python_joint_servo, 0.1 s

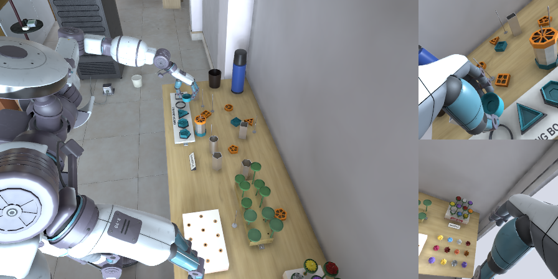R joints 127 89 -49 121 -87 113 -137, 407 -500 1447, 0 0 -100, 96 -27 0, 119, tips 21 -14 152, 30 130 154, 6 130 155. L joints 123 101 -117 111 81 -40 2, 537 598 956, 1 0 -100, -98 18 -1, 45, tips 21 -24 153, 34 -90 155, 9 -90 155. Torso joints 498. Base. Camera 473 -688 1931, 10 68 -72, 99 -15 0
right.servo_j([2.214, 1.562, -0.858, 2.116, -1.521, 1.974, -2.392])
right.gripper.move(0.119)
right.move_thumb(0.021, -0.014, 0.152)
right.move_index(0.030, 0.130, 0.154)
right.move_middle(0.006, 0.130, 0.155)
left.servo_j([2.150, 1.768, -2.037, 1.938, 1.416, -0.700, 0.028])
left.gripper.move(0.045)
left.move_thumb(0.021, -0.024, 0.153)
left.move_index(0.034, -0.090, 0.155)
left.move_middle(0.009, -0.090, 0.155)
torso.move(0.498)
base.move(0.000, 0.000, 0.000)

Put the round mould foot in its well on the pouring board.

right.servo_j([2.210, 1.563, -0.864, 2.116, -1.524, 1.969, -2.393])
left.servo_j([2.132, 1.816, -2.073, 1.901, 1.474, -0.655, -0.091])
left.gripper.move(0.031)
left.move_thumb(0.022, -0.037, 0.151)
left.move_index(0.032, -0.083, 0.153)
left.move_middle(0.008, -0.083, 0.153)
torso.move(0.499)
